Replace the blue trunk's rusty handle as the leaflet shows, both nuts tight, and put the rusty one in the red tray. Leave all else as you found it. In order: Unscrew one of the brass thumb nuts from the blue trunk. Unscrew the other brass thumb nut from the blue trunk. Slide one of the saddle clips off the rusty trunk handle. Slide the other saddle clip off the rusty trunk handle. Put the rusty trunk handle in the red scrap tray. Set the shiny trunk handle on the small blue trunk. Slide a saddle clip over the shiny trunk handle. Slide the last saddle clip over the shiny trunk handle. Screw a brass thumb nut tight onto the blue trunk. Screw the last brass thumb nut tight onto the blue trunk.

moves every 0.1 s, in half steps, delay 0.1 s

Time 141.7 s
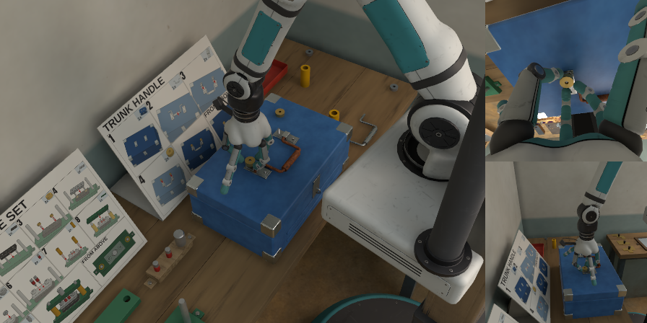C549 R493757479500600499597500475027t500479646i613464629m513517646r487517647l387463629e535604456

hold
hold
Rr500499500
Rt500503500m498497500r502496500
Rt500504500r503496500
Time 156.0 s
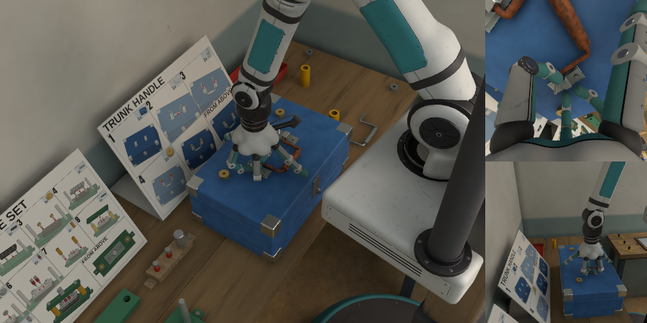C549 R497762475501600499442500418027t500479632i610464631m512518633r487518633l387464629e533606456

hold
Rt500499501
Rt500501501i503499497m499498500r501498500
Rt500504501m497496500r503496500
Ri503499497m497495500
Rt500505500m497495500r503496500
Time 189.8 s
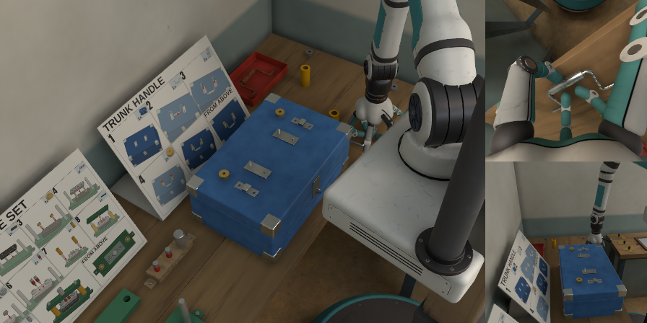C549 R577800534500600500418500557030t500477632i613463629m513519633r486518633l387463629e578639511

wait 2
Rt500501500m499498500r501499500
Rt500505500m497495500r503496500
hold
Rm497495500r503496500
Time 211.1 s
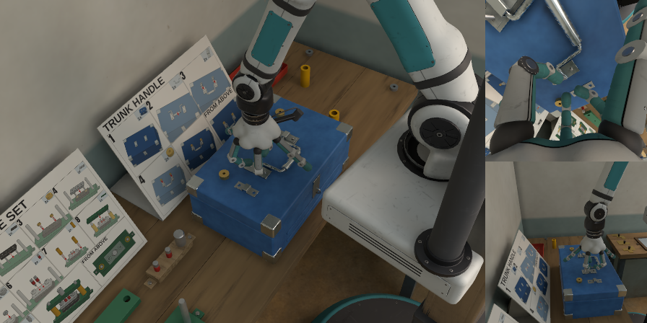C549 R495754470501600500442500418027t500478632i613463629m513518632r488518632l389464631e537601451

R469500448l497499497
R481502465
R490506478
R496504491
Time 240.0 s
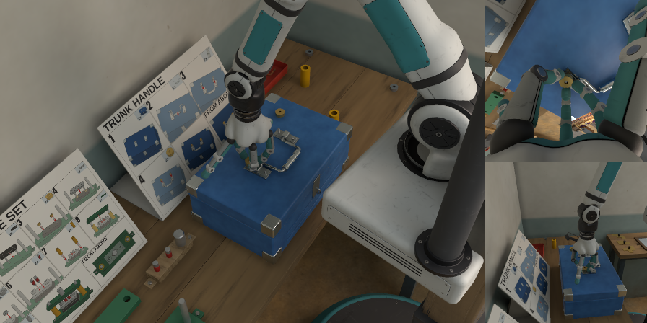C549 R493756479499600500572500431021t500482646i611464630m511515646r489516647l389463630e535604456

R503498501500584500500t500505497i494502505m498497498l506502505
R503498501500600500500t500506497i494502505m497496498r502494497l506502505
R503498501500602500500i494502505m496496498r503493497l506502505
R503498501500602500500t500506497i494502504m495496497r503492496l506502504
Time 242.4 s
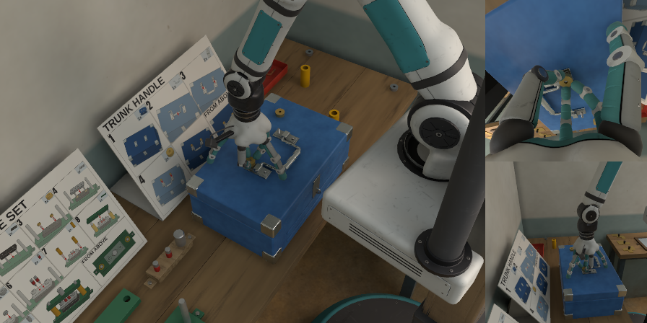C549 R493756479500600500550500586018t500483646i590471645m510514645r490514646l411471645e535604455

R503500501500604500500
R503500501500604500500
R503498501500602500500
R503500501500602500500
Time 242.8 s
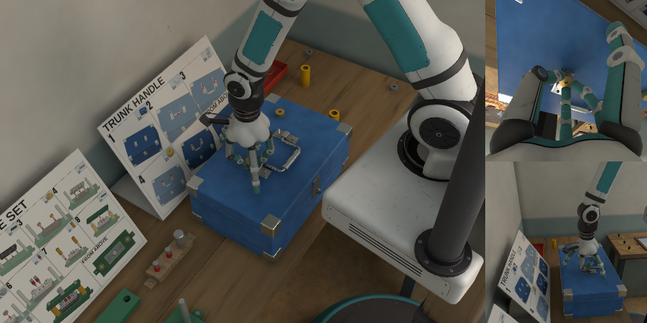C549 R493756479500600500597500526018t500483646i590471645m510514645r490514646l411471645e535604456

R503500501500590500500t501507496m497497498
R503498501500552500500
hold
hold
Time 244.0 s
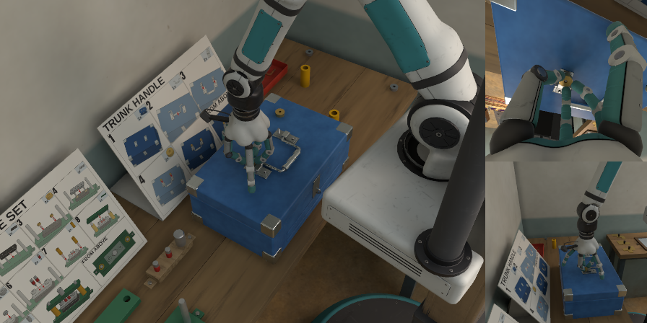C549 R492756479500600500585500552020t500483645i589471645m511515645r489516646l411471645e536604455

R503498501501398502500t500497501i509497495m501501501l490497495
R503498501500398500500t500497501i513496492m501502501l487496492
R503498501500398500500i517494490l484495490
R503498501500398500500i514495490l486495490
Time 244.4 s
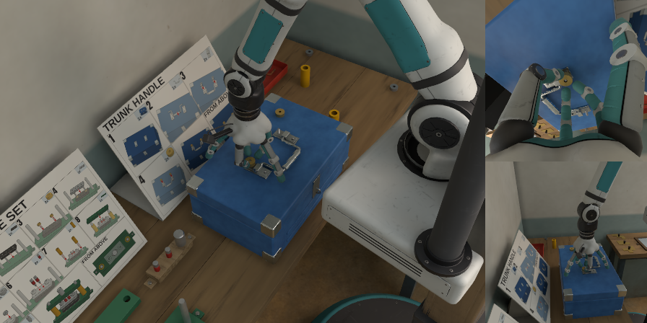C549 R493756479500600500525500597025t500479646i598468640m512516646r488517646l402468640e536603455

R503498501500398500500i511496492l489496491
R502498499500398500500l493498494
R502500499500398500500i503499498l496499496
R503500501500396500500i504499496
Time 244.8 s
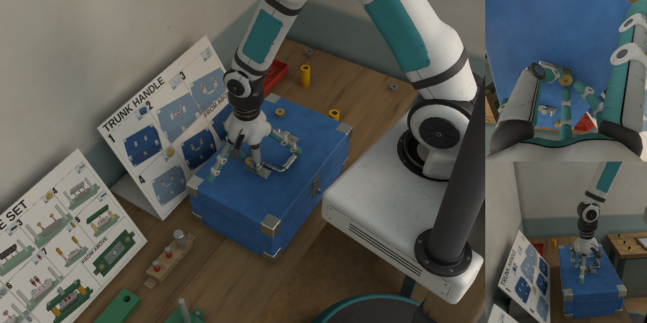C549 R493756479500600500450500587027t500479646i609464632m512517646r487517646l389464631e536604455

R503498501500396500500
R504498499500398500500
R504498499500398500500
R503498501500398500500
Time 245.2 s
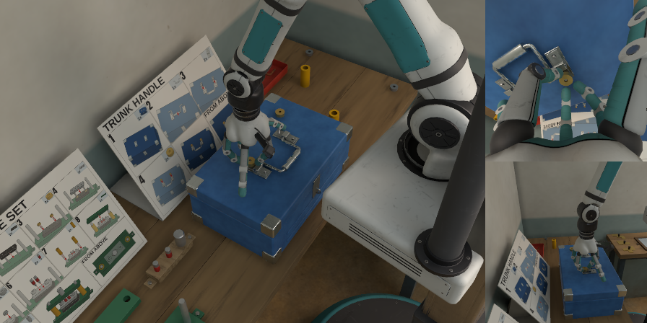C549 R493756479500600500404500527027t500479646i612464629m512517646r487517646l388464629e536604455

R503498501500398500500
R503498501500398500500
R503498501500398500500
R503498501501398502500
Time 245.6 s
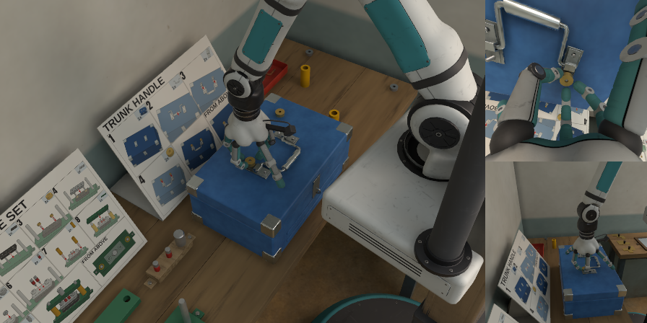C549 R493756479500600500412500452027t500479646i613463629m512517646r487517646l388464629e536604455

R503498501501398502500
R503498501500398500500
R502498499500398500500
R502500499500398500500
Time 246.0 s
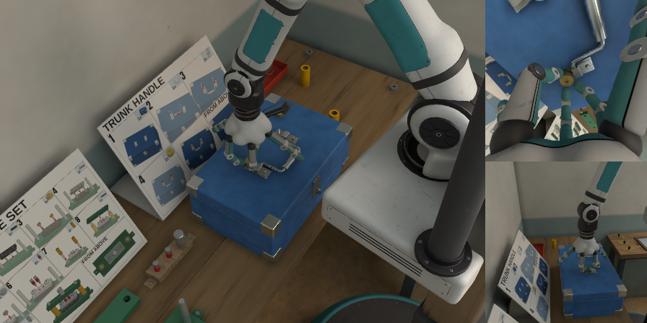C549 R493756479500600500471500404027t500479646i613463629m512517646r487517646l388464629e536603455

R504500499500398500500
R504502499500398500500
R503502501500398500500
R503500501500408500500
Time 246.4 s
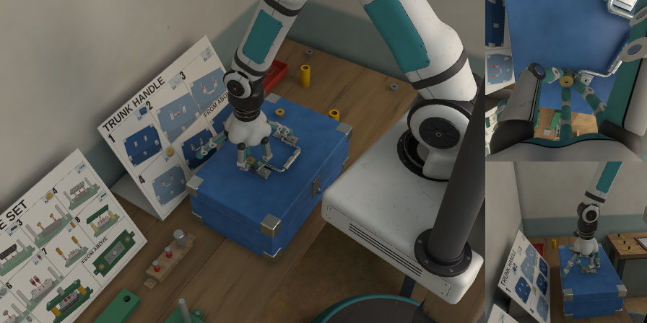C549 R493756479500600500546500411027t500479646i613463629m512517646r487517646l388464629e535604456

R503498501501444502500
hold
hold
Rl499500500
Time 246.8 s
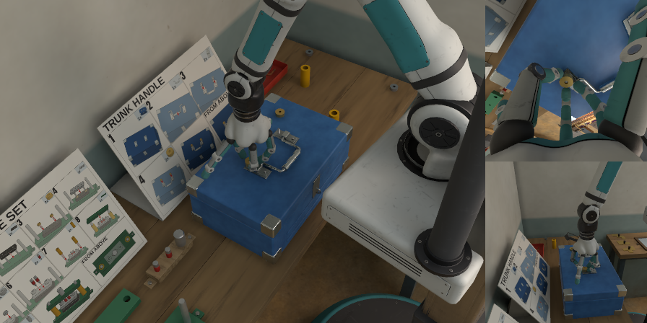C549 R493756479500600500573501432027t500479646i613463629m512517646r487517646l388464629e535604455

Rt500503500m498497500r502497500
Rt500504500m498496500r503496500
Rt500504500m497496500
Rt500505500m497496500r500501500
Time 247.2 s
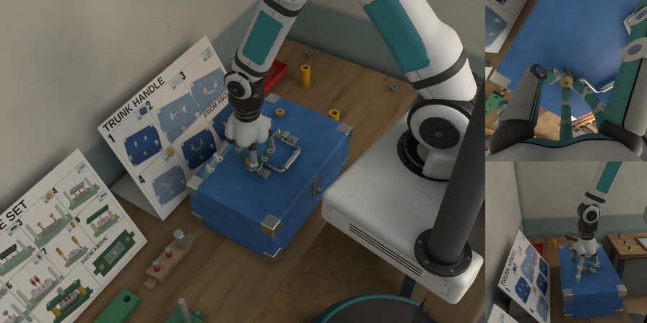C549 R493756479500600500573501432022t500482647i613463629m511515647r489516647l387463629e535604455

R503500501t500501499m499499499r501498499
Rt500504497i498501502m497497497r503495497l502500502
Rt500507496i494502505m496494496r506492496l506502505
Rt500506497m496495497r505494497l507502506
R503498501500526500500t500505498i494502505m497496498r504495497l506502505
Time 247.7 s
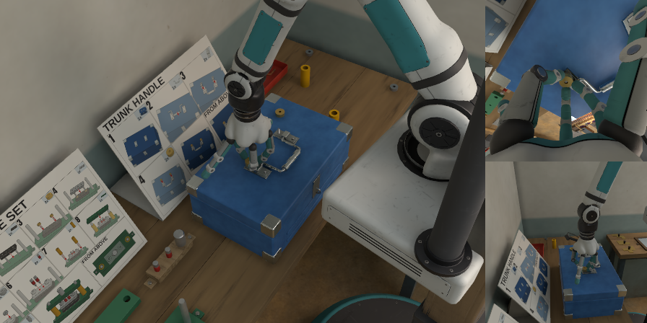C549 R493756479500600500573501432020t500483646i610465632m510514646r489515647l390464632e535604455

R503498501500568500500i494502505l506502505
R503500501498594501500i494502505r504494497l506502505
R503500501498602501500t500505497i494502504m496496497r503493496l506502505
R503500501500602500500t500506497i494502504m494496497r503492496l506502504
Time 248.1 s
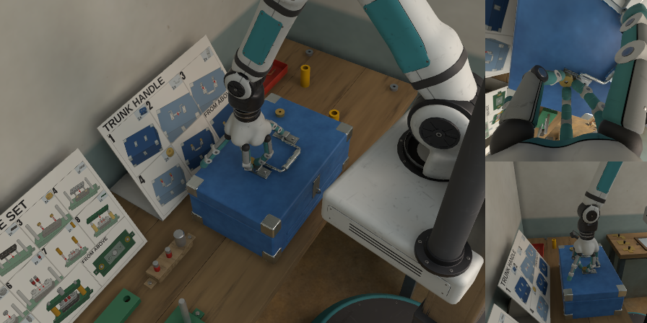C549 R493756479499600500529500404019t500483646i603467637m511514646r490516647l397466638e535604456

R503500501500602500500i493502504r504492496l503501502
R503498501500602500500i493502504
R503498501500604500500i493502504l502501501
R502500499500602500500t500505498i494502503r504494497
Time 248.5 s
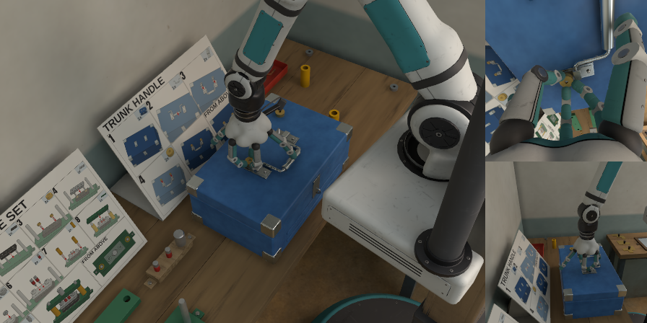C549 R493756479500600500454500411018t500484645i595469642m511514646r490514646l401468640e535604455

R503500501498602501500t500502499i498501501m495498498r502497498l501500500
R503500501498602501500i503499499
R503502501500604500500i506498497r501498499
R503502501499602498500
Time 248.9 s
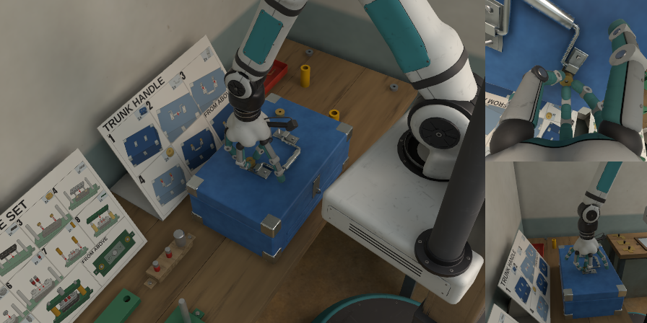C549 R493756479499600500405499469017t500484646i594470643m510513646r490513646l403468641e535604455

R503500501500602500500i504499498l499500499
R503500501500602500500
R503502501498602501500
R503502501498604501500
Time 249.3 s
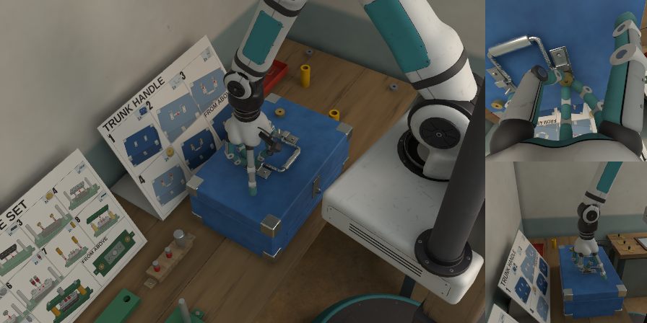C549 R493756479500600500410500544017t500483646i599468640m510513646r490513646l402468640e535604456

R503500501500604500500i501499499m497499498l499500499
R503500501500602500500
R503500501500602500500
R503500501500602500500m499499499
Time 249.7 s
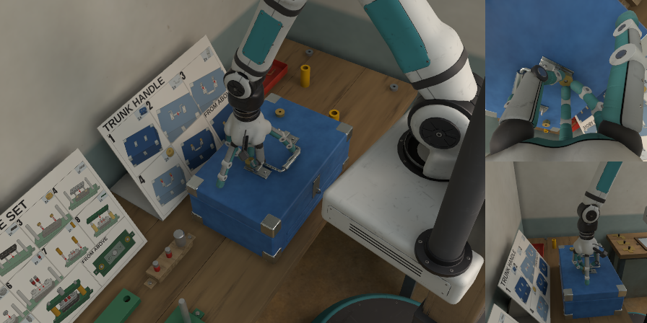C549 R493756479500600500467500594017t500483646i600467640m509513645r490513646l401468640e535604455

R503502501500602500500
R503502501500602500500
R503500501500604500500
R503500501500604500500
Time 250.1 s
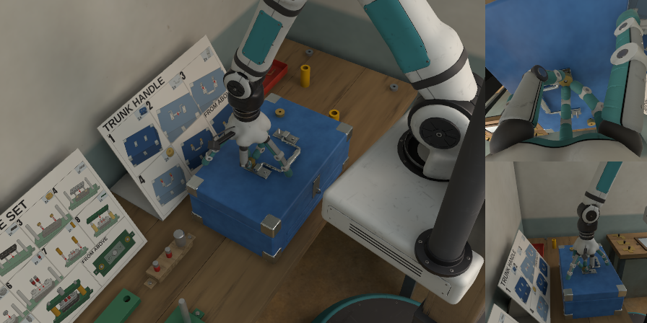C549 R493756479500600500542500591017t500484646i600467639m509513645r490513646l401468639e535604456

R503500501500602500500
R503502501500602500500
R503502501501602502500i499501500m500499501
R504500499501602502500
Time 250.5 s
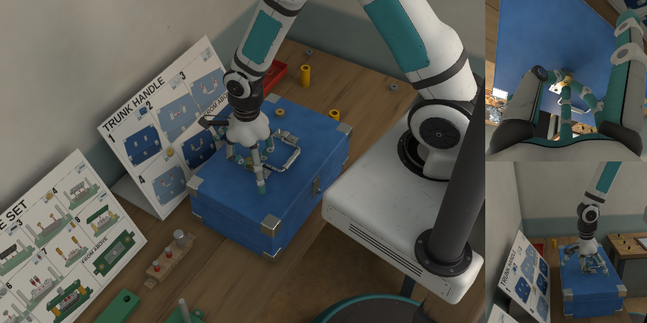C549 R493756479500600500593500536016t500484645i600467639m509513645r490514646l401468639e535604456

R502500499500602500500
R503502501500572500500
R503502501500530500500m498499499r501497499
hold
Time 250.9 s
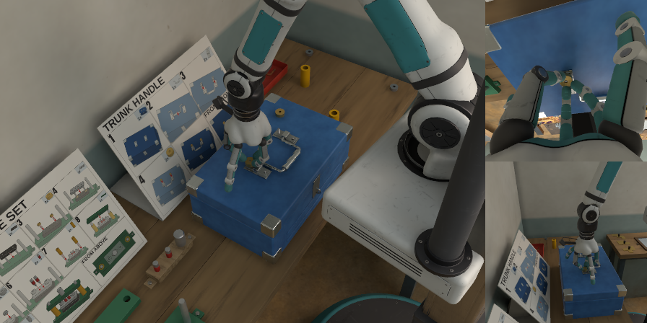C549 R493756479500600500597500476016t500485645i599468639m510513646r490514646l401468639e535604455

hold
R503498501m499499500r501498499
R503496501498492501500t500501500m499500500r500499500
R504498499498456501500t500499500m501500500r500501500
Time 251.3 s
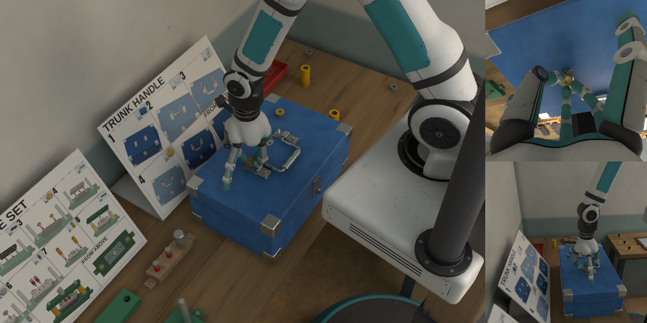C549 R493756479500600500597500476016t500485645i599468639m510513646r490514646l401468639e536604455

R504498499500418500500m501501500r499501500
R502498499501400502500t500497500r499502500
R503498501501398502500m501502500r499502500
R504498499500398500500t500497500m502502500r499503500
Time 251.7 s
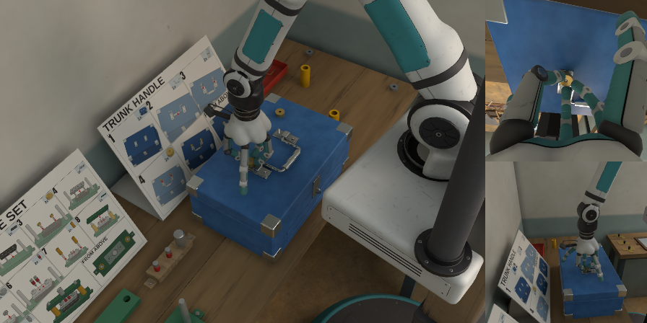C549 R492756479500600500594500535018t500484645i599468639m510514646r489515646l401468639e536603455

R503498501500398500500i501500500m502502500r499502500l499500499
R503500501500398500500t500497501i507498495m502502500l493498495
R503500501500398500500i509497494m501502501r499501501l492497495
R503498501500398500500t500497502i510496493m501502501l493497495
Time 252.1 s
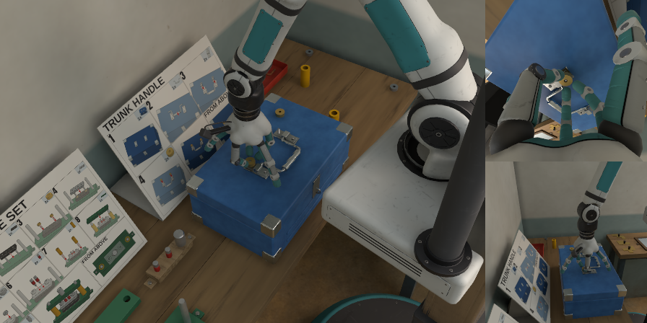C549 R493756479500600500543500590024t500481645i602467638m512516646r488517646l398467637e536604455

R503498501500398500500t500498501i507497494l494498496
R504498499500398500500i504498496r499500500l494498495
R503498501500398500500i503499497
R503498501500398500500i504499496
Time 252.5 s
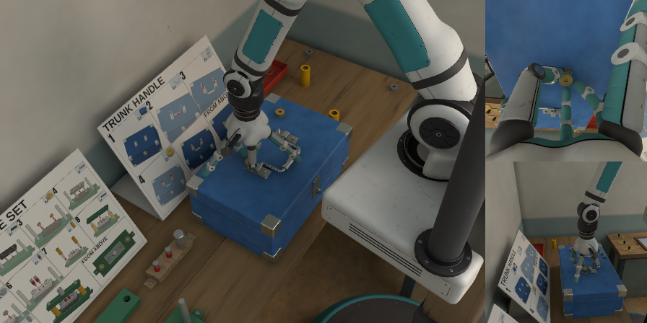C549 R493756479500600500468500595027t500479646i608464633m513517646r487518647l390464631e536603455

R503498501500398500500i504499496
R502498499500398500500i504499496
R502498499500398500500i502499498
R503498501500398500500
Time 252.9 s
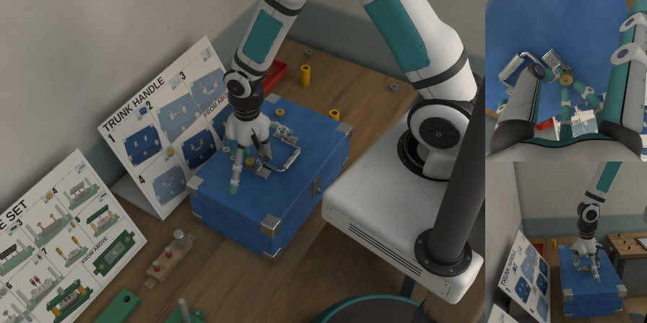C549 R492756479500600500411500545027t500478646i609464632m513517646r487518647l388464630e536603455

R504500499500398500500
R504498499500398500500i504499496
R503498501500398500500
R503498501500398500500
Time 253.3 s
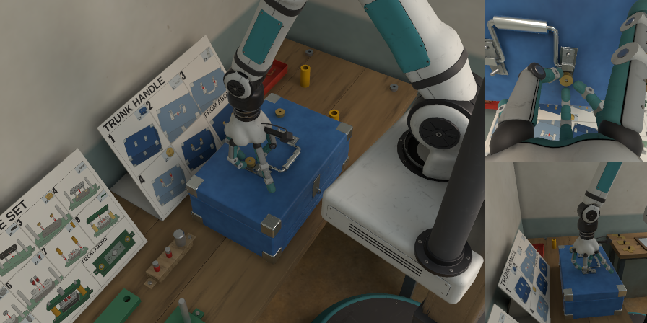C549 R493756479500600500405500470027t500478646i609464632m513517646r487518647l388464630e536603455

R503500501500398500500
R503498501500396500500
R503498501500396500500
R503498501501398502500
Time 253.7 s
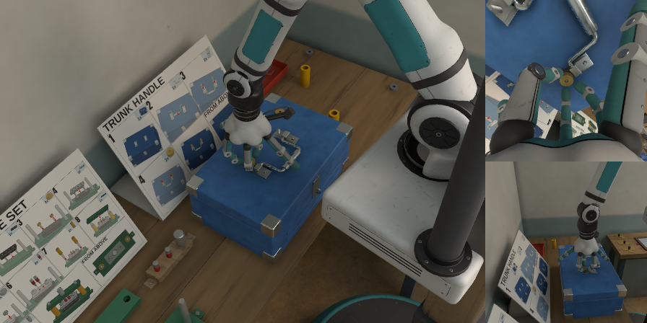C549 R493756479500600500453500412027t500478646i610464632m513517646r487518647l388464630e536604455

R502500499501398502500
R503500498500398500500
R503500501500398500500
R503502501500398500500
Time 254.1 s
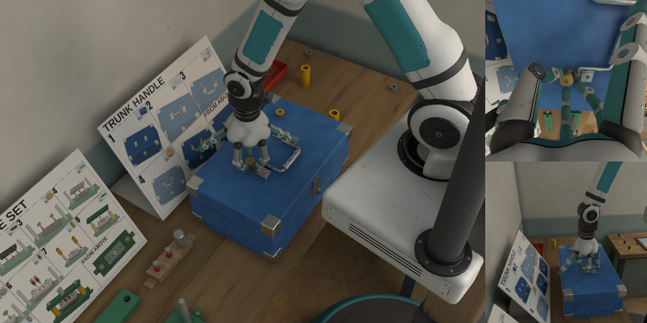C549 R493756479500600500528500404027t500478646i610464632m513517646r487518647l388464630e535604455

R503502501500408500500
R503500501500446500500
R503498501500482500500
hold
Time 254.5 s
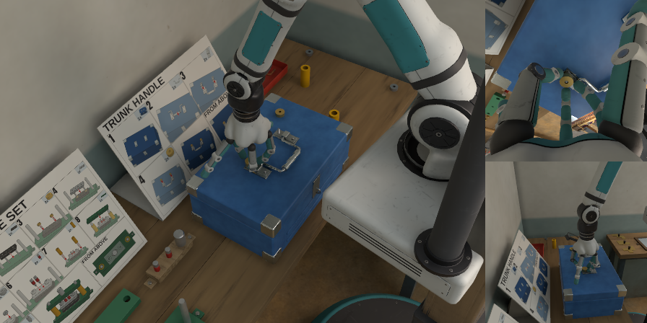C549 R493757479500600500573500432027t500478646i610464632m513517646r487518647l388464630e535604456

hold
Rt500502500i503499497m499499500r502498500
Rt500505500m497496500r503496500
Rr503496500
Rt500505500m497496500r503496500
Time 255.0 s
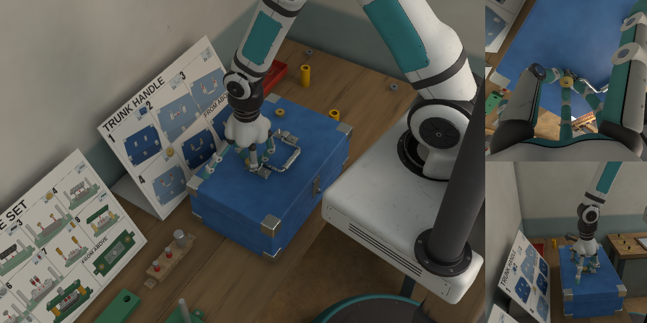C549 R493756479500600500573500432022t500481646i610464632m512516647r488516647l388464630e535604456

Rt500501500m499499499r501499499
Rt500503498i502499498m497497498r503496498l501500501
Rt500507496i499500500m496495496r505494496l505501504
Rt500509495i496501503m495493496r506493495l506502505
R503498501498510501500t500508496i494502505l506502505
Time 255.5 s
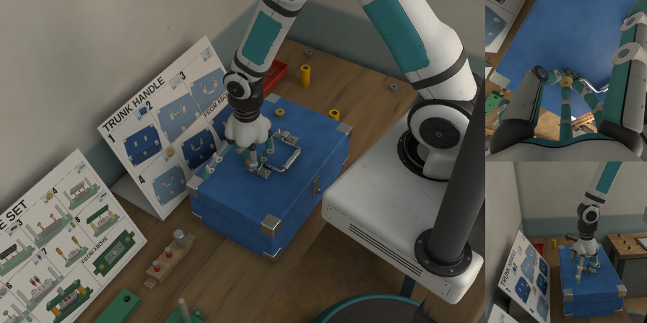C549 R493756479500600500573500432019t500483646i608465634m511514646r489515647l390464632e535604456

R503498501498546501500i495502504r506493495l506502505
R503498501500584500500i497501502r505493496l506502505
R504498499500600500500m494494496l506502504
R504500499500602500500t500504498m495497497r502495498l506502504
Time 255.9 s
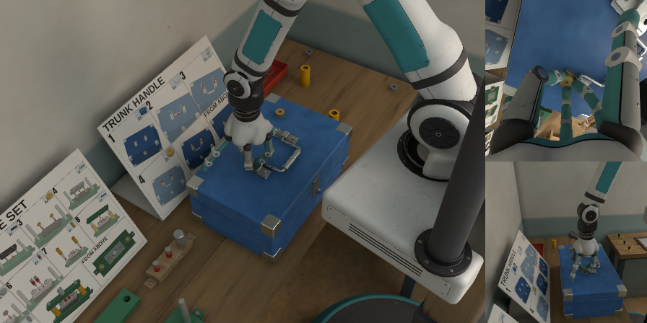C549 R493756479500600500538500407018t500484646i599468641m512513646r490514646l397467637e535604456

R503500501500602500500i504499497m495498498r502496499l505502503
R503500501500602500500i506498495
R503500501500602500500
R503500501500602500500i507498495r503496497l499500500
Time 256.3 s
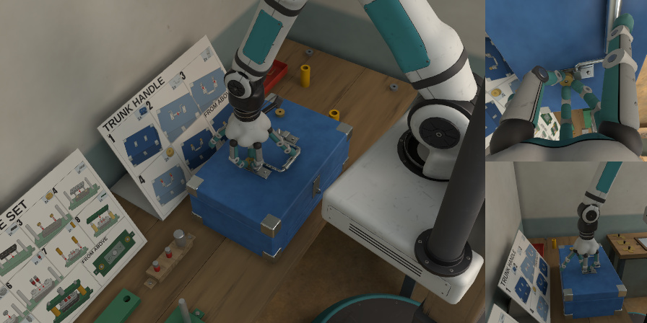C549 R493756479499600500463500407017t500485646i598468641m510513646r490514647l402469641e536604456

R503502501500602500500
R503502501500602500500
R503502501500602500500
R503502501500604500500t500502499i503499497r501497499l499499499
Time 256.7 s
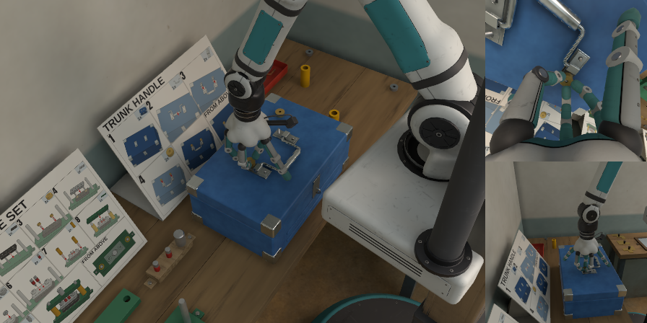C549 R493756479500600500409500460015t500485645i602467638m510513646r491513646l401468640e535604455

R503502501500604500500
R503502501498602501500
R503502501498602501500
R503500501500602500500
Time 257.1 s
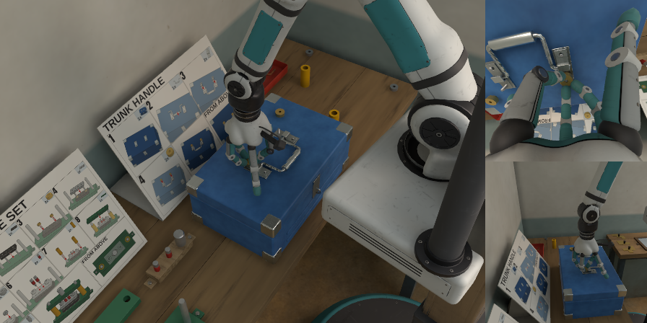C549 R493756479499600500406499535015t500485645i601467639m510513646r491513646l400467640e535604456

R503502501500602500500
R503502501500602500500
R503502501500602500500t500503499m498498499r502497499
R503502501498602501500
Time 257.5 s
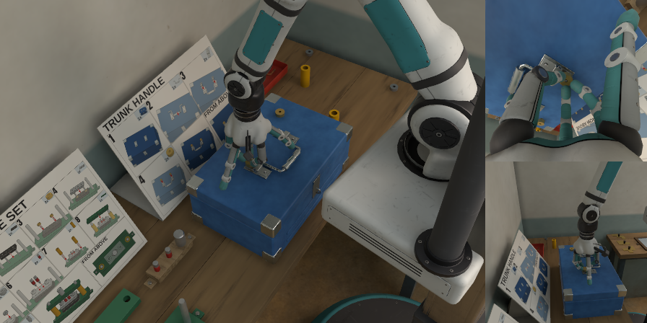C549 R493756479500600500458500591014t500485645i601468639m509512646r491512646l400467639e535604455

R503502501498602501500
R503502501500604500500
R502502499500602500500
R502502499500602500500
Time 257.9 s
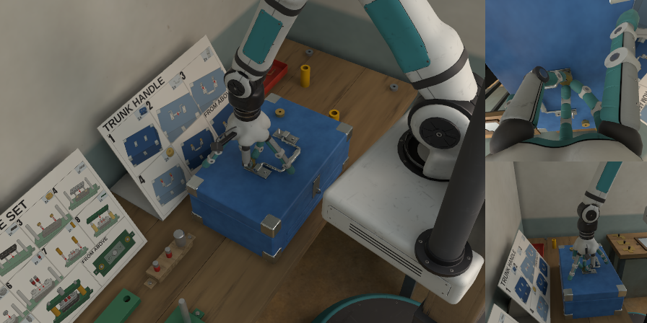C549 R493756479500600500533500594013t500486645i601468639m509512645r491512646l400467639e535604455

R504502499500602500500
R504502499500602500500
R503502501500602500500
R502502499500602500500
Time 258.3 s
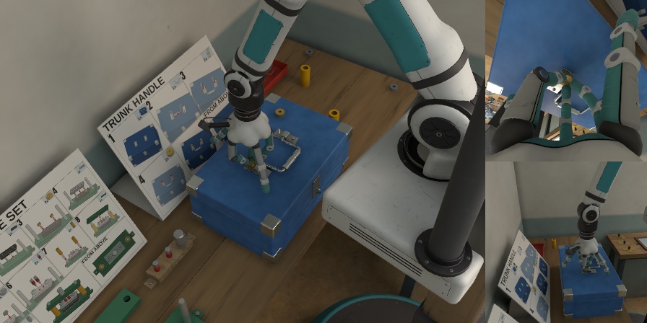C549 R493756479500600500590500545012t500487644i601468639m509511645r491513646l400467639e535604455

R502502499500604500500
R503502501500590500500m497498499r502496498
R503502501500550500500
R502502499500516500500t500501500
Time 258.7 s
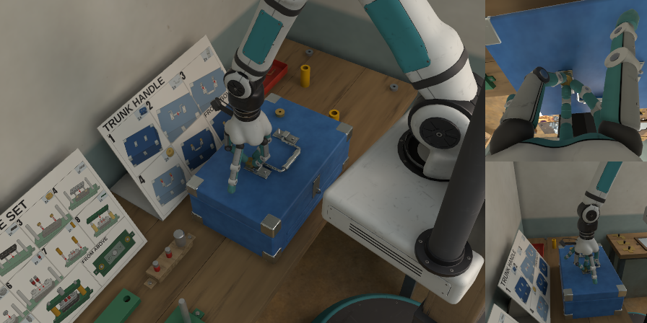C549 R493756479500600500597500478012t500488644i601468639m509511645r491513646l400467639e535604455

hold
hold
R503500501i507498495r502497498
R503498501500492500500t500498500m499501499r500500499l496499497
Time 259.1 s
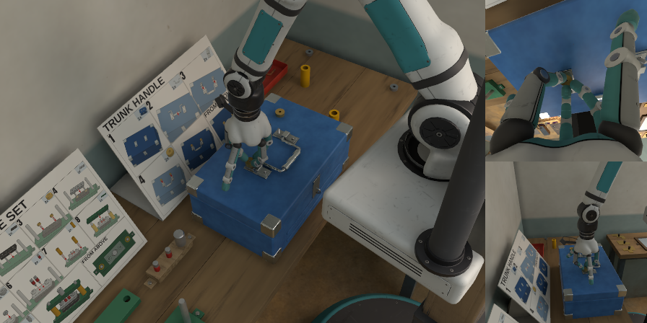C549 R493756479500600500597500475011t500488645i601467639m509511646r492512646l400467639e535604455

R502498499501456502500t500493501i506498496m502505500r497504500l490497492
R502498499499418503500t500491502i508497493m504507502r495507502l488496491
R503498501500400500500t500492502i507497494m505506502r495507502l490497492
R504498502500398500500i506498494r497504501
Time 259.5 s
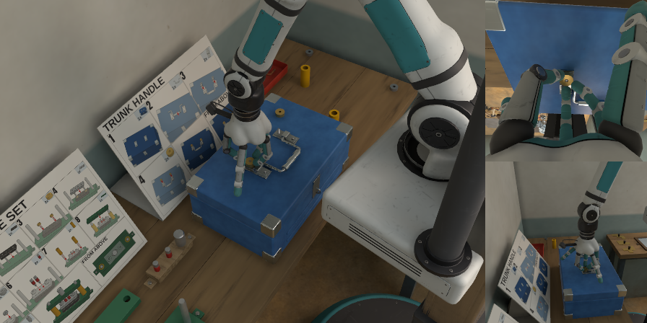C549 R493756479500600500597500525024t500480646i610464632m511516646r488516646l389464631e536603455

R503498501500398500500
R503498501500398500500i502499498
R503498501500398500500i502499498
R503498501500398500500
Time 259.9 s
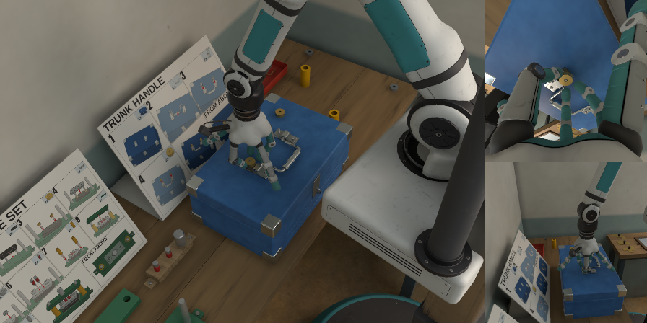C549 R493756479500600500552500586028t500478647i611464631m513518647r487518647l387463629e536603455

R504498499500398500500i503499497
R504498499500396500500
R503500501500396500500
R503500501500398500500
